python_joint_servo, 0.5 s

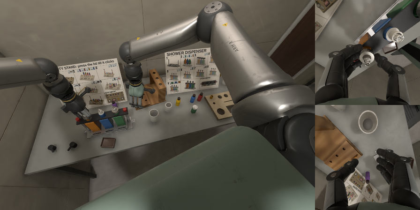R joints 100 22 -117 92 -67 9 18, 550 -124 168, -1 0 -100, -77 63 0, 44, tips 0 -32 145, 23 30 147, 0 30 147, -23 30 147. L joints 109 21 -132 90 -55 17 -169, 579 164 177, 0 0 -100, -84 -54 -1, 32, tips 0 24 145, 23 -20 146, 0 -25 148, -23 -20 146. Torso joints 827. Base. Head -26 55. Camera 122 -32 743, 51 -25 -82, -43 -90 0
right.servo_j([1.745, 0.390, -2.042, 1.602, -1.164, 0.150, 0.321])
right.gripper.move(0.044)
right.move_thumb(0.000, -0.032, 0.145)
right.move_index(0.023, 0.030, 0.147)
right.move_middle(0.000, 0.030, 0.147)
right.move_ring(-0.023, 0.030, 0.147)
left.servo_j([1.904, 0.364, -2.310, 1.571, -0.954, 0.301, -2.949])
left.gripper.move(0.032)
left.move_thumb(0.000, 0.024, 0.145)
left.move_index(0.023, -0.020, 0.146)
left.move_middle(0.000, -0.025, 0.148)
left.move_ring(-0.023, -0.020, 0.146)
torso.move(0.827)
base.move(0.000, 0.000, 0.000)
head.move(-0.446, 0.959)

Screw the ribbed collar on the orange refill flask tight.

right.move_ring(-0.023, 0.031, 0.147)
left.servo_j([1.904, 0.363, -2.309, 1.570, -0.955, 0.300, -2.949])
left.gripper.move(0.039)
left.move_thumb(0.000, 0.030, 0.145)
left.move_index(0.023, -0.026, 0.146)
left.move_middle(0.000, -0.029, 0.147)
left.move_ring(-0.023, -0.025, 0.146)
